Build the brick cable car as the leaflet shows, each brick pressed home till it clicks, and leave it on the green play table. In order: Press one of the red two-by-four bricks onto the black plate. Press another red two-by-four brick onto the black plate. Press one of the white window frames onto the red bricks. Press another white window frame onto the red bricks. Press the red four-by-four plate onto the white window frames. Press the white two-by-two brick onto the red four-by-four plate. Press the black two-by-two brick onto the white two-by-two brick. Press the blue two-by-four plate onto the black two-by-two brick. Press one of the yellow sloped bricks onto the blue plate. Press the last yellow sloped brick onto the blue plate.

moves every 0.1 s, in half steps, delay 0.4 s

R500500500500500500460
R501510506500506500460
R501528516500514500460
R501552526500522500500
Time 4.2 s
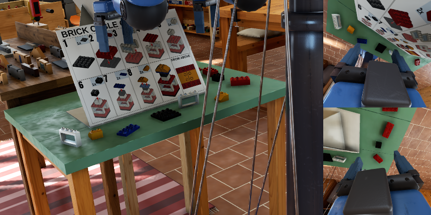C520 R532569634500600500557500582094e556533561 L462561561500600500557500582094e488527489

R501572536500532500500
R502584541500536500468
R503586544502538501500
R503582544503538500500
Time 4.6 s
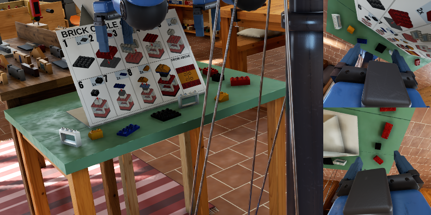C520 R532573636500600500563500578089e556533562 L462561561500600500557500582094e488527489

R502578541503536500500
R502564531502530501500
R502542521502520501500
R501522513500510500500
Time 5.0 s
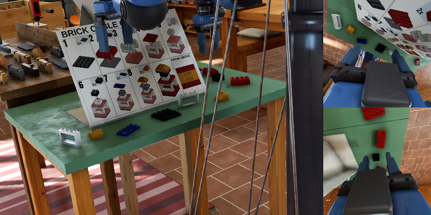C520 R533594646500600499584500555050e555531570 L462561561500600500557500582094e488527489

hold
hold
hold
hold
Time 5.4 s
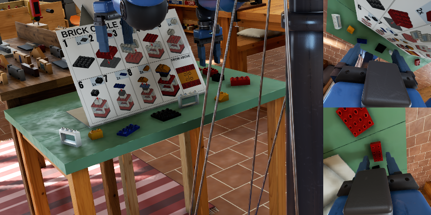C520 R533604651500600500591500541050e554528576 L462561561500600500557500582094e488527489

hold
hold
hold
hold
R498520499
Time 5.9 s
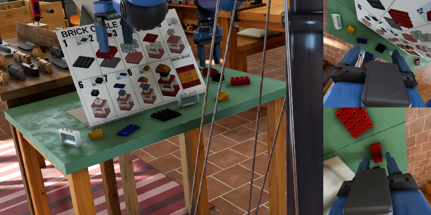C520 R533605652500600500592500540050e553528577 L462561561500600500557500582094e488527489

R498540499
R500534500
R500520500
R500508500
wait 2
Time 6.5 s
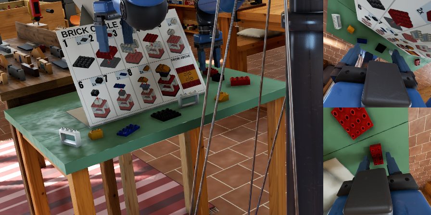C520 R533610652500600499592500540050e553527579 L462561561500600500557500582094e488527489

R501500498502500501460
R500500500502500501460
R500500500500500500460
hold
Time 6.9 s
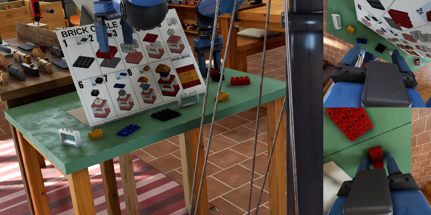C520 R533612652500600499592500540050e553527579 L462561561500600500557500582094e488527489

hold
R500498500500500500464
hold
hold
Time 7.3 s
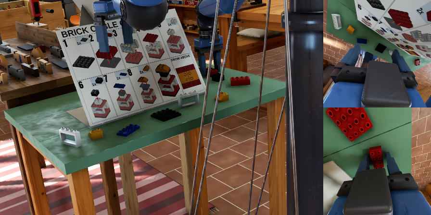C520 R533612652500600500592500540044e553527578 L462561561500600500557500582094e488527489

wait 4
R501478491500498500500 L502506480500496500500
R504456478500492500500 L502516457500490500500
R509440450500480500500 L502524432500484500500
R513432421500468500500 L505526415500482500500
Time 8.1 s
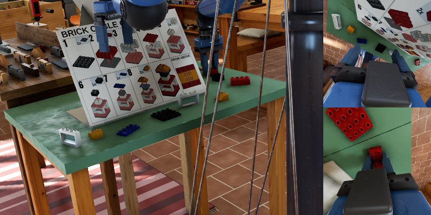C520 R533612652500600500592500540031e553527579 L462561561500600500557500582094e488527489

R510432401500460500500 L506526403500480500500
R507432391498454499500 L505522397500476500500
R501434390498452499500 L504516395500476500500
R492438391498450499500 L504512395500476500500
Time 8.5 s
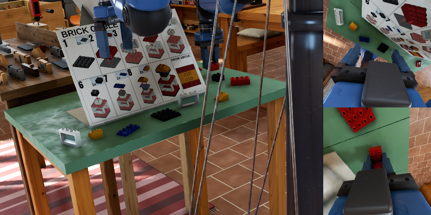C520 R534604647500600500588500547031e555531570 L462565553500600500551500586094e490530481

R486458393498450499500 L503506396500476500500
R479484396497450500500 L504500395497476500500
R467508395497446500500 L506496396497476500500
R454524390500442500500 L506492396500476500500
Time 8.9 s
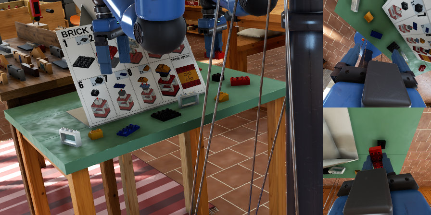C520 R535587621500600501565499576031e562536543 L463570527500600501533499594094e499536456

R442532392500440500500 L503486396500476500500
R433534395499438502500 L503484396497476500500
R423532405499440502500 L504484402497478500500
R414532411497442500500 L504486409497480500500
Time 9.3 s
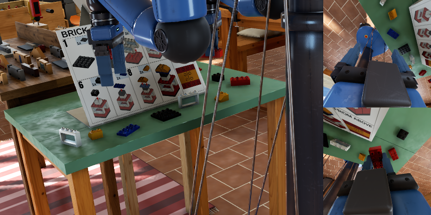C520 R529584598501600500529500596031e571534528 L464569504500600501515499599094e511534440

R405532419497444500500 L502490430497484500500
R402534427499448502500 L500494456500490500500
R410540440499456502500 L498496479500496500500
R426546456499466502500
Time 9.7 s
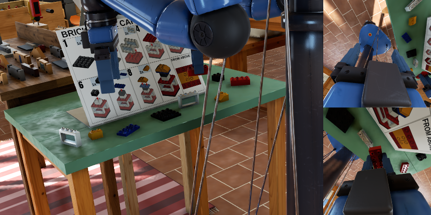C520 R516591578501600501489499599031e579534528 L465566484500600501499499600094e523531433

R449542471499478502500
R472534485499488502500
R487520493499494502500
hold
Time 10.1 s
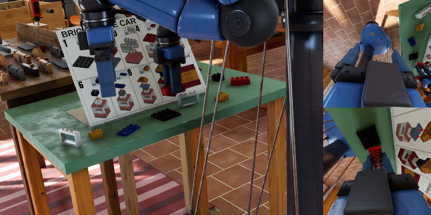C520 R496599562501600501452500588031e572535538 L466564473500600501490499600094e533529435

hold
hold
hold
hold
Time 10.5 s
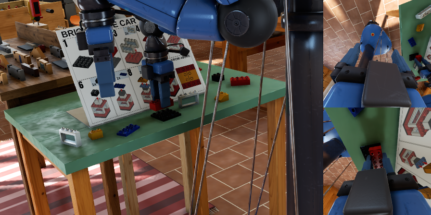C520 R489606557500600500442500582031e566536540 L466565473500600500491500600094e532529435

R500500500
hold
hold
R502508501500498500500
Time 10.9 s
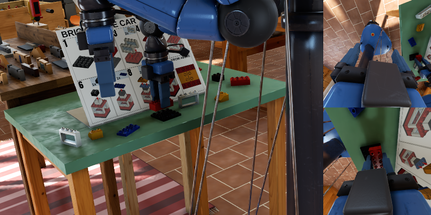C520 R489606557500600500442500582031e566536540 L466565473500600500491500600094e532529435

R500516503
R499516502500498500500
R500512500
R501512498
R501516498
R503524500
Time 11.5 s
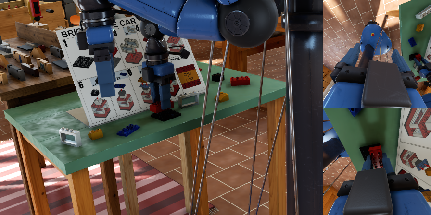C520 R489608558500600500441500581031e566536540 L466565473500600500491500600094e532529435

R503528500
R503528500
hold
L496500502
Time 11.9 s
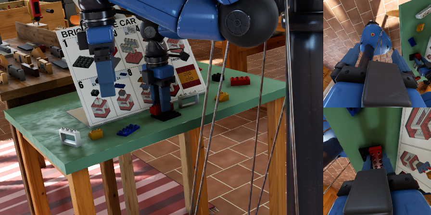C520 R489609558500600500441500581031e565536540 L466564472500600500491500600094e532529435

hold
hold
R503514500
R503504500
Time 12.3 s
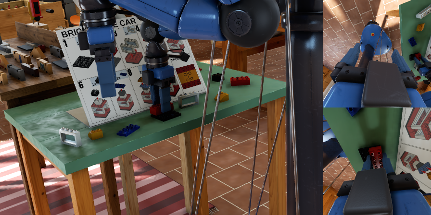C520 R489610558500600500441500581031e565536540 L466565472500600500491500600094e532529435

R503496500
R501492498
R501492498
hold
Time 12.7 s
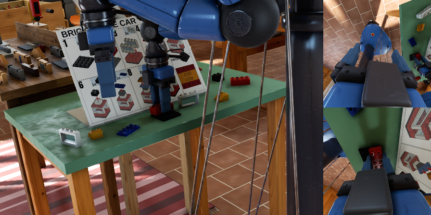C520 R489610558500600500441500581031e565536540 L466565472500600500491500600094e532529435

R500504500
R499510502
R499514502
R500516500
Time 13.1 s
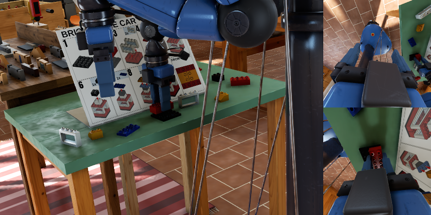C520 R489609558500600500441500581031e566536540 L466564472500600500491500600094e532529435

R501520498
R501526498
hold
hold
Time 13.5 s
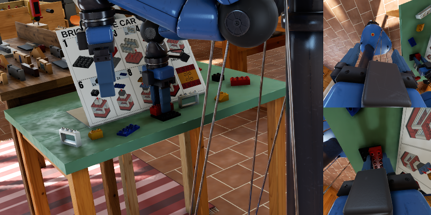C520 R489610558500600500441500581031e565536540 L466564472500600500491500600094e532529435

hold
R500510500
R500502500500500500512
R500500500
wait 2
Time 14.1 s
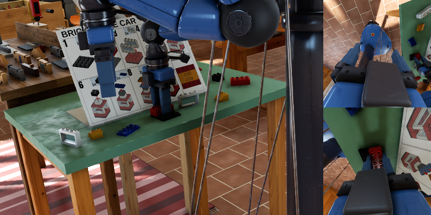C520 R489611558500600501441499581031e565536540 L466565472500600500491500600094e532529435

hold
hold
R499496502
R499478502
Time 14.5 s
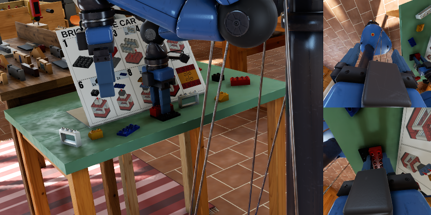C520 R488611558500600501441499581043e565536540 L466565472500600500491500600094e532529435

R503460502500504500539
R513450509500514500500
R520450520500524500500
R527460527500530500500
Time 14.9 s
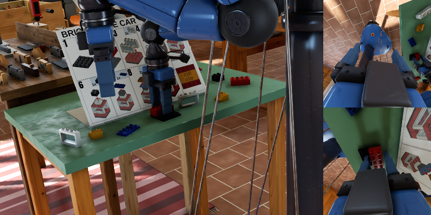C520 R489610558500600501441499581043e566536540 L466564472500600500491500600094e532529435

R531468532500534500500
R531476532501536498500
R533482533500536497500
R533484533500536500500
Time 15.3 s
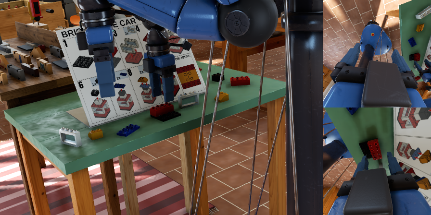C520 R491600560499600501449499586065e568536539 L466565472500600500491500600094e532529435

R533486533500536500500
R535490533501536498500
R537492534500536500500
R537494534500536500500
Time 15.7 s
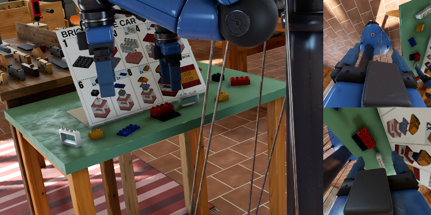C520 R498595567500600500474500597082e572535537 L466565472500600500491500600094e532529435

R535498533501536498500
R535500533501536498500
R537502534500536500500
R538502533500536500500
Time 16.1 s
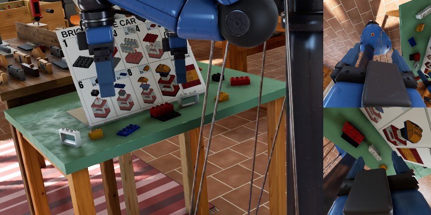C520 R506592575500600500502500600082e575535534 L466565472500600500491500600094e532529435

R538504533500536500500
R538504533501536498500
R538504533501536498500
R539504531500536500500
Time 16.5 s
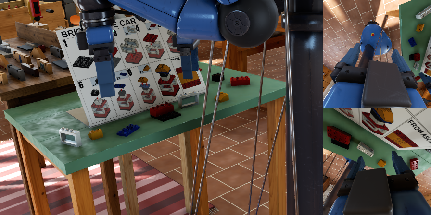C520 R514592582500600500530500595082e575534531 L466565472500600500491500600094e532529435

R539504531500536500500
R538506530501534498500
R538506530501536498500
R539504531500536500500
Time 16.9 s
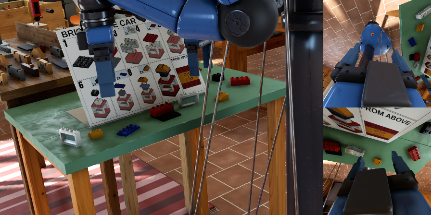C520 R522593590500600500556500583082e573534528 L466565472500600500491500600094e532529435

R538502533500536500500
R538504530501536498500
R537506527501536498500
R537512527500536500500
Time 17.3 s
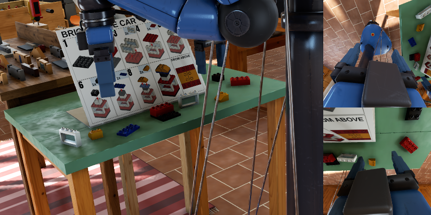C520 R532594597500600500579500562082e570535527 L466565472500600500491500600094e532529435

R536518529500536500500
R536524529501536498500
R536526526501534498500
R536526526500534500500
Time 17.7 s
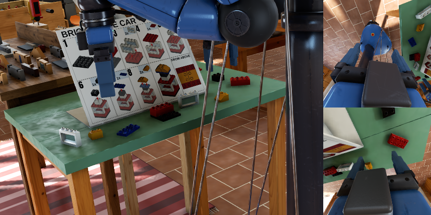C520 R540595603500600500591500541082e567535528 L466565472500600500491500600094e532529435

R534524525500534500500
R526520519501528498500
R516514512501520498500
R508506506
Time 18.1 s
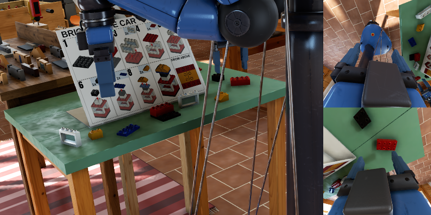C520 R549601610500600500599500511082e564535533 L466565472500600500491500600094e532529435

R504500501500502500500
hold
hold
hold
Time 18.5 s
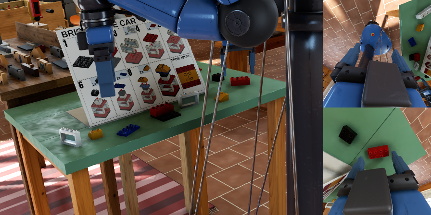C520 R554605613500600500600500493082e564536535 L466565472500600500491500600094e532529435

R502520501500498500500
R503540502500496500500
R503534502
R502520501
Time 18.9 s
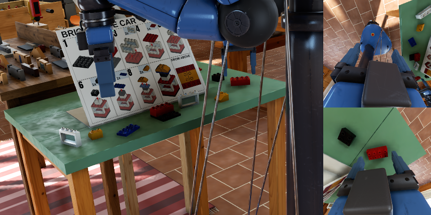C520 R554605614500600500600500492082e563536535 L466565472500600500491500600094e532529435

hold
hold
R500498500502500501460
R500500500500500500460
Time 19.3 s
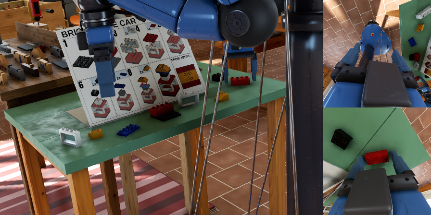C520 R555611614500600500600500494082e563536536 L466565472500600500491500600094e532529435

R500500500500500500460
hold
R500500500500500500460
R500500500500500500460
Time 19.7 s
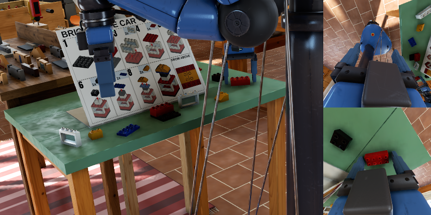C520 R555612614500600500600500494082e563536536 L466565472500600500491500600094e532529435

R501500498500500500490
R501500498500500500490
R500500500500500500490
hold
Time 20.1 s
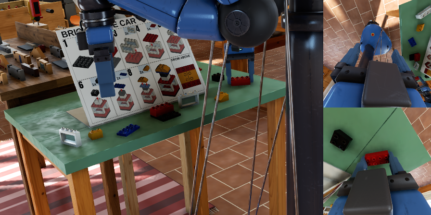C520 R555612614500600500600500494063e563536536 L466565472500600500491500600094e532529435

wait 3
R491482496500498500500
R480460490500496500500
R461444479500490500500
R443434466500486500500
R436432456500484500500
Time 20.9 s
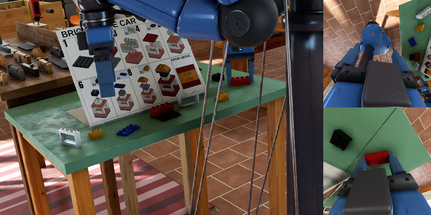C520 R555612614500600500600500494063e563536536 L466565472500600500491500600094e532529435

R435438450499482502500
R434460445499480502500
R432484436499478502500
R431502428499476502500
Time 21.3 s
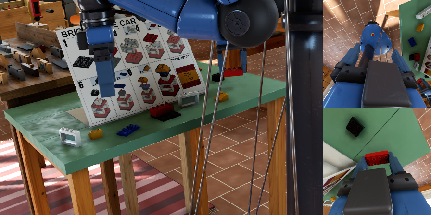C520 R545598608501600501600499502063e566535530 L466565472500600500491500600094e532529435

R432510424499476502500
R434514418499476502500
R435514416499476502500
R438514416497476500500
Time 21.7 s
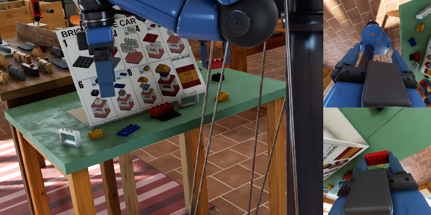C520 R530591595500600501598500518063e573534526 L466565472500600500491500600094e532529435

R436516417497476500500
R435514419499476502500
R435514419499478502500
R438520426499478502500
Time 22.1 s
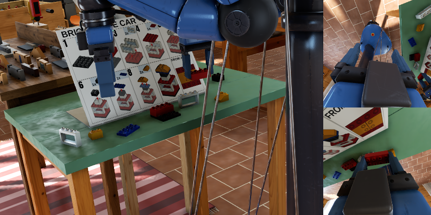C520 R516594577500600501593499536063e580534529 L466565472500600500491500600094e532529435

R442524436499480502500
R458524455497486500500
R475520472498492499500
R489512487
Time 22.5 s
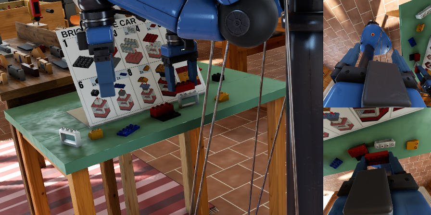C520 R503597561500600501587499550063e579534535 L466565472500600500491500600094e532529435

R497504498
R500500500499500502500
hold
hold
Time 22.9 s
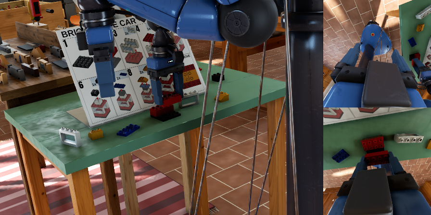C520 R494602551501600500581499559063e573535539 L466565472500600500491500600094e532529435

hold
hold
hold
hold
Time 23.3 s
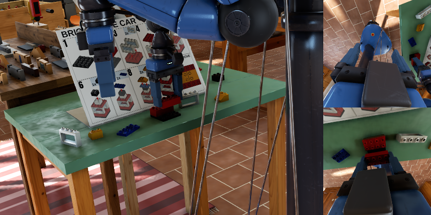C520 R494602551500600500581500559063e573535539 L466565472500600500491500600094e532529435

R497516500
R497530500
R496528502
R498522503
R499516502
R500512500
R500512500
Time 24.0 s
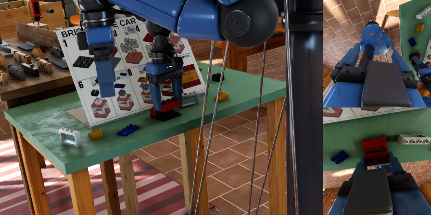C520 R494606551500600500581500559063e571535539 L466565472500600500491500600094e532529435

R500516500
R500522500
R502526501
hold
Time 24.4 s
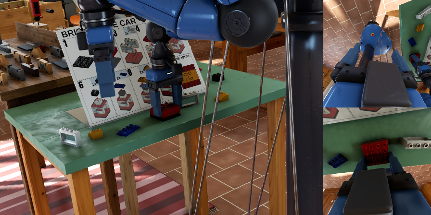C520 R493610551500600500581500559063e571535540 L466565472500600500491500600094e532529435

hold
hold
R500510500
R500502500500500500512
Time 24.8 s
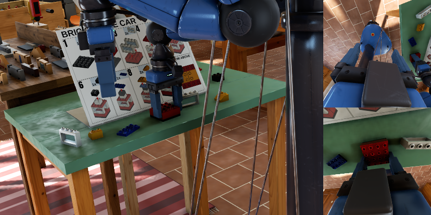C520 R493610551500600500581500559063e570535540 L466565472500600500491500600094e532529435

R500500500
hold
hold
hold
hold
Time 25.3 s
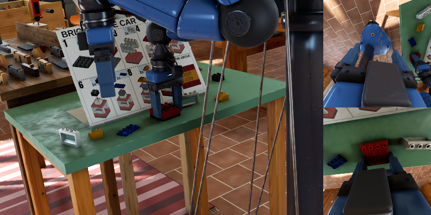C520 R493610551500600500581500559063e571536540 L466565472500600500491500600094e532529435

R500496500
R500476500
R497456498500500500460
R484448491500498500460
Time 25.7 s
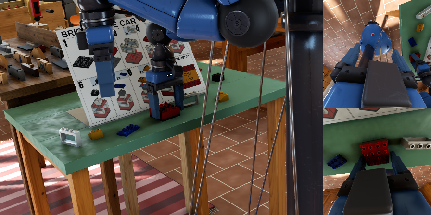C520 R493611551500600500581500559075e571536540 L466564472500600500491500600094e532529435

R467448484500496500460
R439458471500492500500
R414470458500488500464
R406474452498488499500
